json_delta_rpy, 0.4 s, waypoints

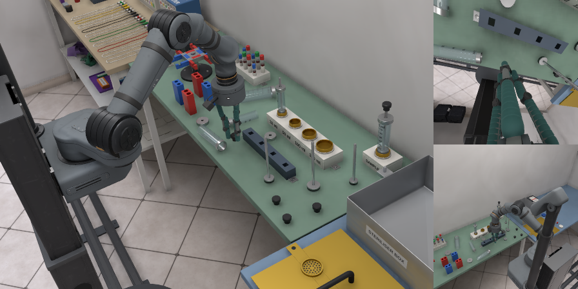R 512 17 109, -1 -1 -100, 86 -51 0, 24. Base. Camera -49 -1159 1069, 31 73 -60, 87 -47 -13

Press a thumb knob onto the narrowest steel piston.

{"arm": {"position": {"x": -0.2, "y": -0.1, "z": 35.1}, "rotation": {"roll": 0.0, "pitch": 0.1, "yaw": 0.0}, "grip": 0.00}, "base": {"forward": 0.0, "left": 0.1, "turn_left": 0.0}}
